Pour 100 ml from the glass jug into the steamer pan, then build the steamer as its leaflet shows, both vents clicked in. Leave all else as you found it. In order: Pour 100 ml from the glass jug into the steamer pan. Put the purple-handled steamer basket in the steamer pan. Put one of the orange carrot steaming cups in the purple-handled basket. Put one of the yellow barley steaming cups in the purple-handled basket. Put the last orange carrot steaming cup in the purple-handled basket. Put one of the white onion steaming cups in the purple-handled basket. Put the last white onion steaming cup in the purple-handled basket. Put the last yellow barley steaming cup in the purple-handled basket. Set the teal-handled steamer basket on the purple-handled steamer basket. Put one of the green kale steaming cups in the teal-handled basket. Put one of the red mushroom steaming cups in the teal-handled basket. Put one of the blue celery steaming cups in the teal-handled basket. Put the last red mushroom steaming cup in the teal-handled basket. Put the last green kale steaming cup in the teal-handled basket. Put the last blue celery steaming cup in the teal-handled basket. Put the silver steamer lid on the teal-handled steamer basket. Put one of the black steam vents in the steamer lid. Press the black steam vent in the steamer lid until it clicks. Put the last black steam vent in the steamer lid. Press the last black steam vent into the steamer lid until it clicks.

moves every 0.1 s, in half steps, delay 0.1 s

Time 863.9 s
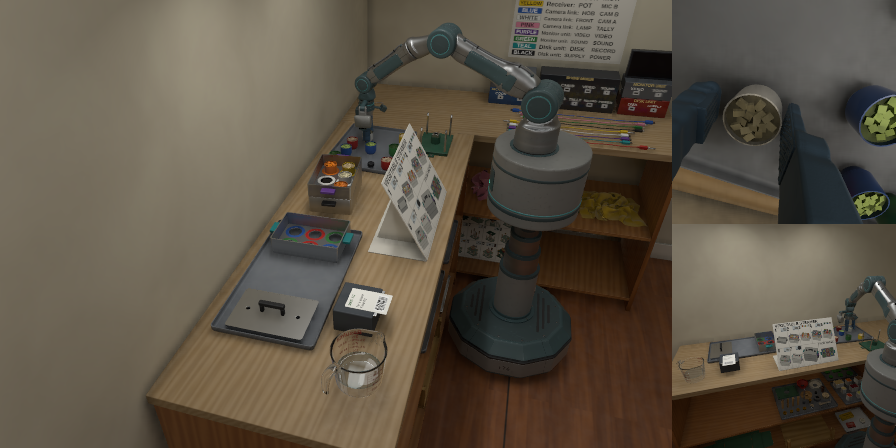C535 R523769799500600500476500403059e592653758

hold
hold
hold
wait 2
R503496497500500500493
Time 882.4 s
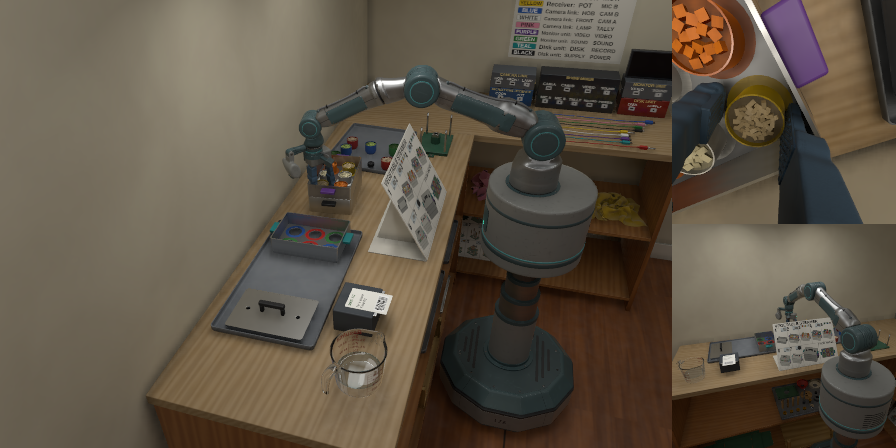C535 R469756677500600500415500447055e557657662

R503424495500498500500
R503424476500490500500
R505446456500478500467
R504472440500470500500
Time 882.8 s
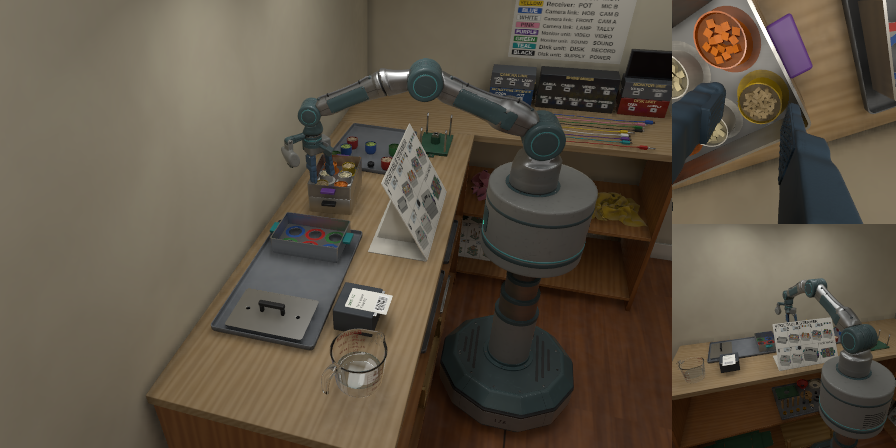C535 R469743675500600500417500445055e560651660

R503490432500468500500
R503504432498468499500
R504514432499466499500
R505524438500466500500
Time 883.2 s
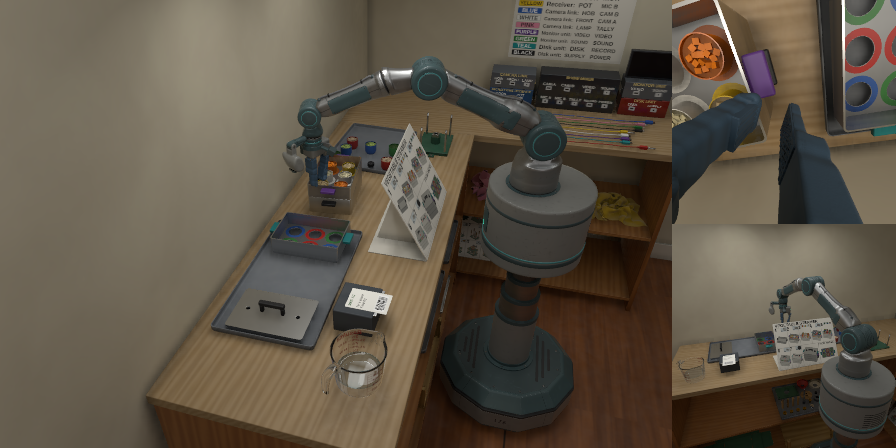C535 R469740661500600500432500427022e560648653

R505528439498466501500
R504532440498466501500
R505534443500468500500
R505534445500470500500
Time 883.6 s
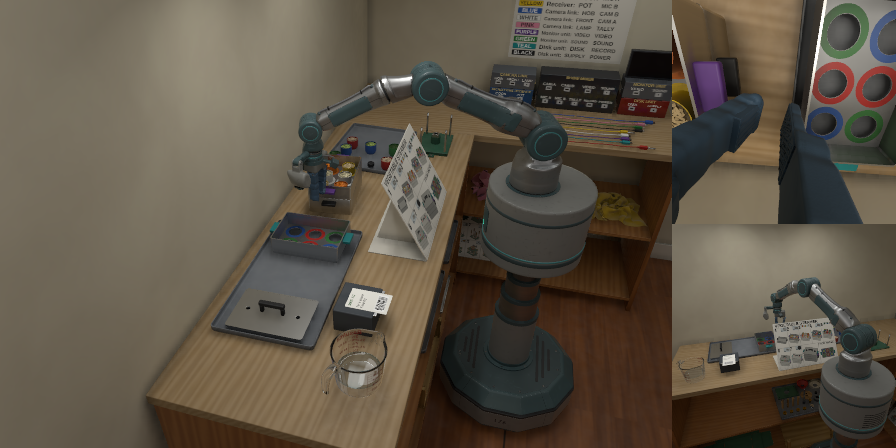C535 R470747648500600500453500412022e559649647

R504528456498474501500
R503514475498484501500
hold
R503496501
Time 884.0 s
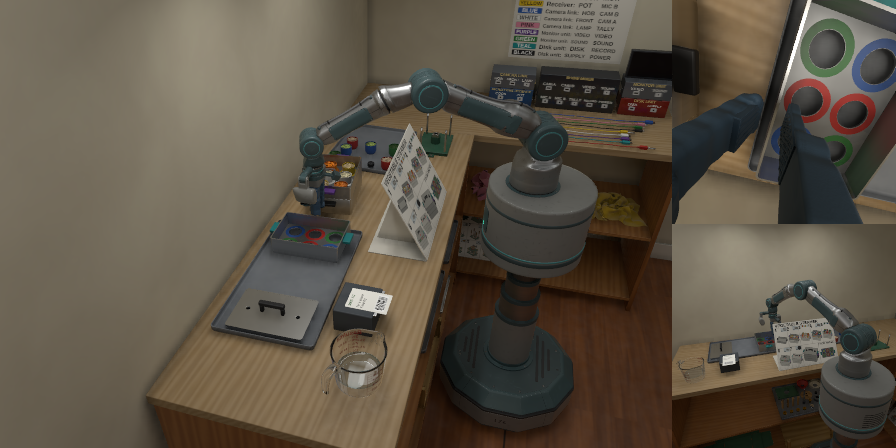C535 R470753638500600500469500405022e558652642

hold
hold
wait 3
R505498503
hold
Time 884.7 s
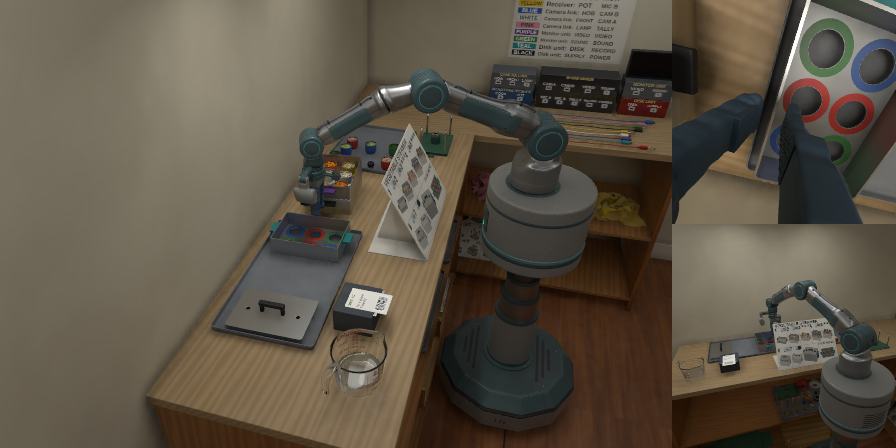C535 R470753638500600500470500405022e558652642

hold
R503496501
R504500501
R506506500500502500500
R506518500
